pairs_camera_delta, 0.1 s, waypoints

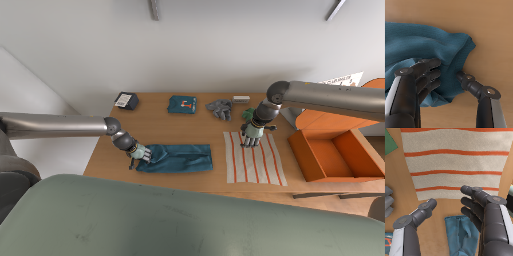R 279 59 676, 0 54 84, 1 84 -54, 44, tips 0 -32 145, 23 30 147, 0 30 147, -23 30 147. L -286 177 747, 6 54 84, -100 4 5, 28, tips 0 22 143, 23 -23 146, 0 -23 146, -23 -23 146. Base. Head 7 57. Camera 1565, 0 -54 -84

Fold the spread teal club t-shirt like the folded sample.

R: position x=+0 y=+0 z=+0 rotation rx=+0.1 ry=+0.1 rz=+0.2 grip=-1 thumb thumb_x=+0 thumb_y=+0 thumb_z=+0 index index_x=+0 index_y=+0 index_z=+0 middle middle_x=+0 middle_y=+0 middle_z=+0 ring ring_x=+0 ring_y=+0 ring_z=+0 | L: position x=+0 y=+0 z=+0 grip=-9 thumb thumb_x=+0 thumb_y=-5 thumb_z=+0 index index_x=+0 index_y=+4 index_z=+0 middle middle_x=+0 middle_y=+4 middle_z=+0 ring ring_x=+0 ring_y=+4 ring_z=+0 | head pan=+0.1 tilt=+0.0
